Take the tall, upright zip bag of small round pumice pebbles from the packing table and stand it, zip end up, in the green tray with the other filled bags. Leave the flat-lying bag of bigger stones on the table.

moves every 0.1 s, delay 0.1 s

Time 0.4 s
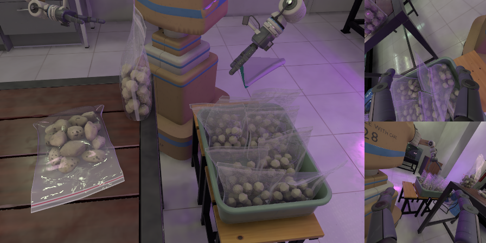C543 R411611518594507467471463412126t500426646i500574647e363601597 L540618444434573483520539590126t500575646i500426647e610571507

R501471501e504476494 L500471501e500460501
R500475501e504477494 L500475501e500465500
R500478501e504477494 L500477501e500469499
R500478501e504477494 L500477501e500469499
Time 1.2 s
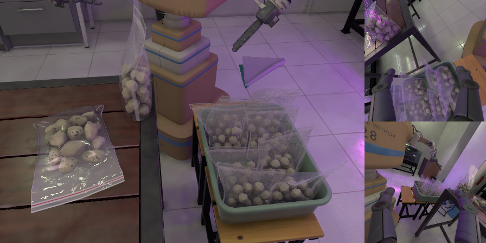C543 R411593518594507467471463412126t500426646i500574647e366583593 L540600444434573483520540590126t500575646i500426647e610542509

R500500501
L500498501500500500500
hold
hold
L495496501500501501500
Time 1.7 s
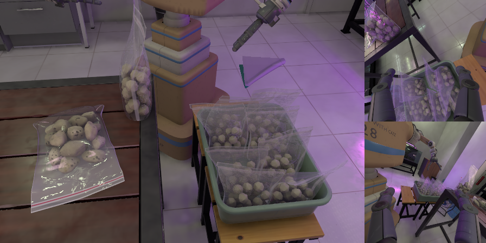C543 R411593518594507467472463412126t500426646i500574647e367581592 L540600444434573483520539590126t500575646i500426647e610538508

L487494499501503503500
L477491497502506504500
L468489495502508505500
L459486495502511506500
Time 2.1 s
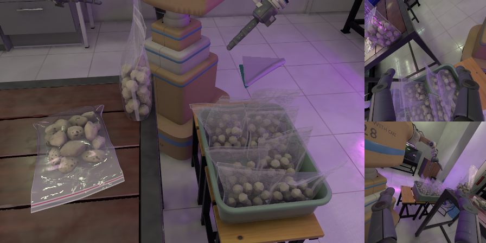C543 R411593518594507467472463412126t500426646i500574647e367581592 L535598444431571487523538589126t500575646i500426647e609539504

L452484496502514505500
L447483497500515503500
L447482498498516501500
L449482499496517499500
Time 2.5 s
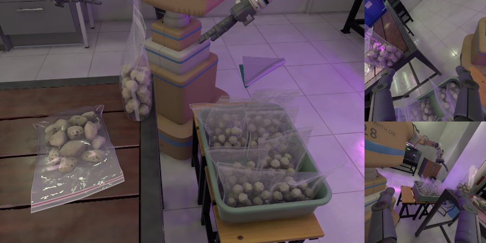C543 R411593518594507467472463412126t500426646i500574647e367581592 L515592442426567503537538585126t500575646i500426647e602545486

L452483501495516497500e442536440
L457484503494515495500e443513453
L466485503493513493500e454486469
L470485502492511493500e462474478
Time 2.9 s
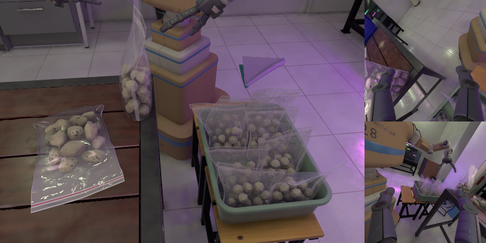C543 R411593518594507467472463412126t500426646i500574647e367581592 L495586442430570516557541571126t500575646i500426647e582556463

R501498502 L472485500491510493500e465468485
L472485498489511492500e463462489
L474485497487510490500e461461493
L478485497486508490500e462462498
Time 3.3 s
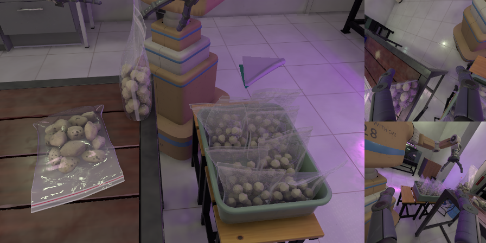C543 R411593518594507467472463412126t500426646i500574647e367581593 L483581441441579517573542555126t500575646i500426647e566543456

R501498502 L481485496485507490500e465462503
L483487495484506490500e468466506
L485487494484505490500e469467509
L487487493484504491500e471468512
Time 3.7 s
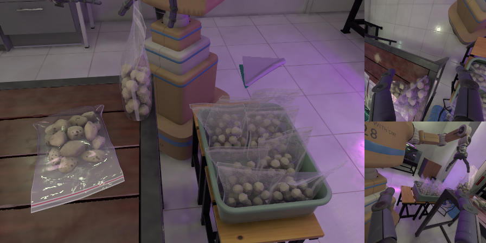C543 R411593518594507467472463412126t500426646i500574647e367581593 L474575438457590503585539535126t500575646i500426647e549524458

L489488492483503491500e474469515
L490489491483502491500e475472517
L492489491483501491500e476473518
L494489492483500492500e478475519
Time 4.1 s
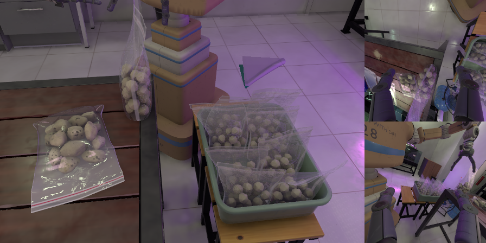C543 R411593518594507467472463412126t500426646i500574647e367581593 L470571434468594485591535524126t500575646i500426647e542514463

L495490492482500492500e479479519
L496491492483500492500e479485516
L497494495489500495500
hold
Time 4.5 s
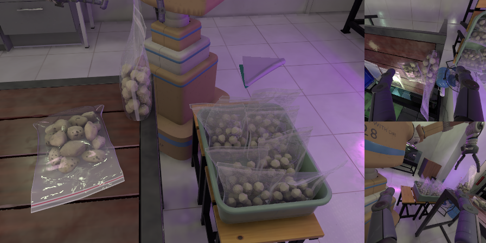C543 R411593518594507467472463412126t500426646i500574647e367581593 L467567429480590460595528515126t500575646i500426647e533505472

hold
L502499501
hold
hold
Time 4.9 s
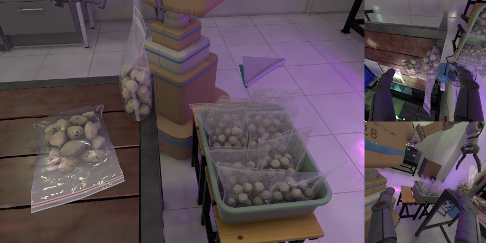C543 R411593518594507467472463412126t500426646i500574647e367581593 L467567429481589459595527515126t500575646i500426647e533505472

L501498502
L502498502
hold
L501498501
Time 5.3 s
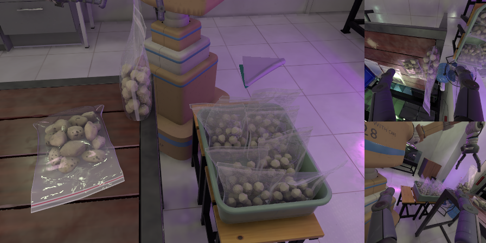C543 R411593518594507467471463412126t500426646i500574647e367581593 L467567429481589459595527515126t500575646i500426647e533505472

hold
hold
L503502492t500495500i500505500
L504506482
L505509472501500500500t500495500i500505500
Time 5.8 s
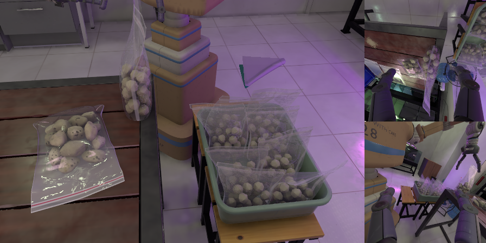C543 R411593518594507467471463412126t500426646i500574647e367581593 L468568426481589459595527515124t500571646i500430647e533506471

L505511465t500496500i500504500
L506515461i500505500
L505519462500500501500t500497500i500504500
L503523468502501501500t500497500i500504500
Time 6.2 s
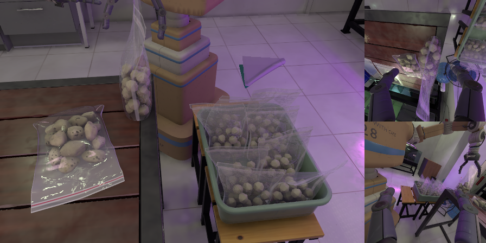C543 R411593518594507467471463412126t500426646i500574647e367581593 L469574412481590460595527515115t500567646i500435647e531510467

L502527476503501501500t500497500i500504500
L500531483504501501500t500497500i500504500e489527486
L499532488504501501500t500497500i500504500e490529486
L498533491504502501500t500497500i500504500
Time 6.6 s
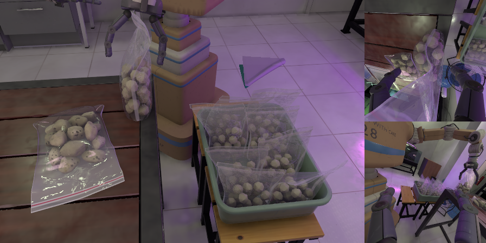C543 R411593518594507467471463412126t500426646i500574647e367581593 L469586402479592466595527515106t500563646i500440647e527519462

L498530493504502501500t500497500i500504500
L498524496503501501500t500497500i500504500
L499517498502500501500t500497500i500504500
L500508500t500501500i500504500
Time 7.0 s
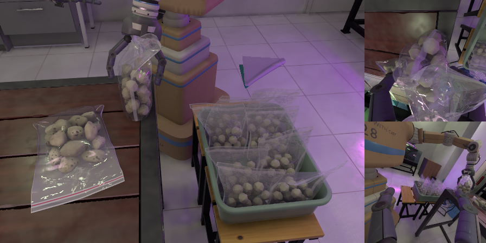C543 R411593518594507467471463412126t500426646i500574647e367581593 L468598399478593471595527515098t500559646i500444647e524528458

Lt500503500i500504500
Li500504500
Li500504500
Li500505500
Li500505500
Li500505500
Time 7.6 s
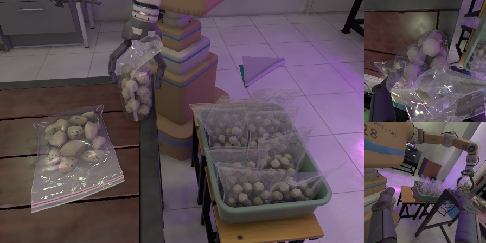C543 R411593518594507467472463412126t500426646i500574647e367581593 L468599399477593472595528515094t500561646i500451647e523530457

Li500505500
Li500505500
Li500505500
Li500505500
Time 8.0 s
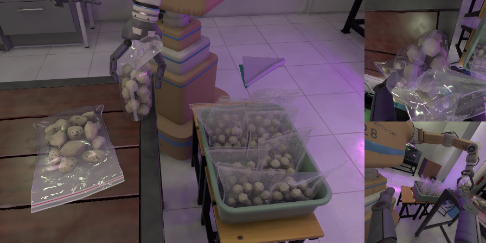C543 R411593518594507467472463412126t500426646i500574647e367581593 L468599399477593472595528515088t500561646i500456647e523530457

Li500505500
Li500505500
Li500505500
hold
Li500505500
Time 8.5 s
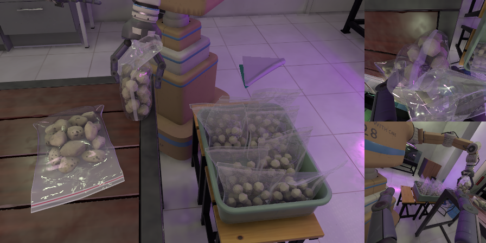C543 R411593518594507467472463412126t500426646i500574647e367581593 L468599399477593472595528515084t500561646i500461647e523530457

L501499501i500505500
Li500505500
Li500505500
Li500505500
Li500506500
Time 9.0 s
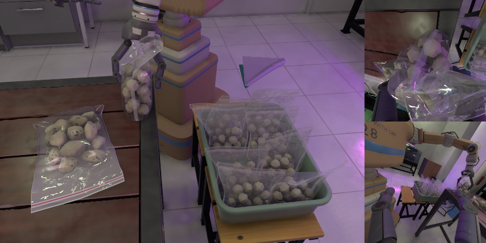C543 R411593518594507467472463412126t500426646i500574647e367581593 L468599398477593472595528515078t500561646i500467647e523530457

Li500506500
Li500506500
Li500506500
Li500506500
